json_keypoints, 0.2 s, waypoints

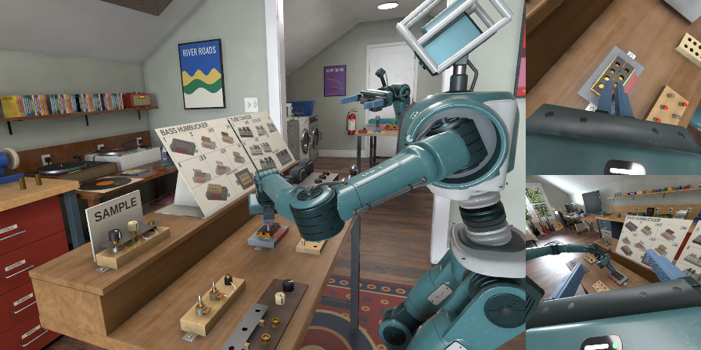R 314 -231 414, 64 75 -13, 76 -63 13, 110. L 530 68 71, 26 -55 -80, -90 -43 0, 8. Base. Camera 127 990 458, 40 -89 -23, -92 -40 -5
{"right": {"points": [236.7, -321.3, 429.4, 264.4, -189.8, 405.4, 363.8, -272.0, 422.1]}, "left": {"points": [498.2, 133.2, 166.4, 517.5, 61.8, 70.8, 542.3, 73.7, 71.0]}, "base": [0.0, 0.0, 0.000]}

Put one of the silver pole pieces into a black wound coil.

{"right": {"points": [236.7, -321.2, 429.5, 264.3, -189.8, 405.4, 363.7, -271.9, 422.2]}, "left": {"points": [498.1, 133.2, 161.1, 520.7, 63.5, 65.5, 538.8, 72.1, 65.6]}, "base": [-0.1, -0.1, 0.000]}
